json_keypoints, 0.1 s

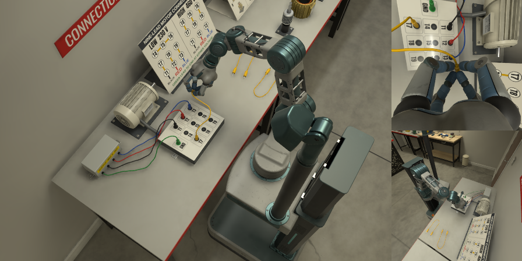R 480 -99 164, 25 35 -90, 71 -70 -7, 9, tips 0 -19 156, 20 0 157, 0 10 152, -11 0 152. Base. Camera -76 613 1539, 29 -36 -89, -83 -55 -5
{"arm": {"points": [449.4, -140.8, 272.4, 469.3, -89.0, 165.0, 490.2, -109.4, 163.0], "thumb": [0.0, -18.5, 156.0], "index": [19.6, 0.0, 156.5], "middle": [0.0, 9.8, 152.1], "ring": [-10.8, 0.0, 152.4]}, "base": [0.0, 0.0, 0.000]}

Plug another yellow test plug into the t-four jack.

{"arm": {"points": [453.8, -129.5, 285.9, 474.6, -68.0, 184.5, 487.7, -82.5, 180.4], "thumb": [0.0, -10.0, 152.2], "index": [3.9, 0.0, 148.6], "middle": [0.0, 3.8, 148.7], "ring": [-4.7, 0.0, 148.9]}}
